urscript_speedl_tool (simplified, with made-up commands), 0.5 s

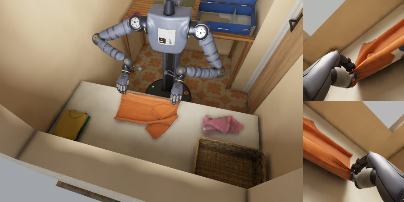R -256 1042 799, -10 93 -36, -26 -37 -89, 0, tips 17 47 120, 21 61 126, 4 57 124, -13 54 122, -27 56 109. L 91 1040 699, -11 93 -36, 26 37 89, 0, tips 16 -45 122, 20 -60 125, 4 -57 125, -12 -53 122, -28 -55 109. Base. Camera 1110, -5 82 56, 100 6 0

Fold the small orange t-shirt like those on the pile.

right: speedl(in_tool([0.001, -0.040, 0.015, 0.00, 0.00, 0.00]), a=5)
right: rq_move(255)
right: set_thumb([0.000, 0.000, 0.000])
right: set_index([0.000, 0.000, 0.000])
right: set_middle([0.000, 0.000, 0.000])
right: set_ring([0.000, 0.000, 0.000])
right: set_little([0.000, 0.000, 0.000])
left: speedl(in_tool([-0.001, 0.040, 0.015, 0.00, 0.00, 0.00]), a=5)
left: rq_move(255)
left: set_thumb([0.000, 0.000, 0.000])
left: set_index([0.000, 0.000, 0.000])
left: set_middle([0.000, 0.000, 0.000])
left: set_ring([0.000, 0.000, 0.000])
left: set_little([0.000, 0.000, 0.000])
set_base([0.000, 0.000, 0.000])
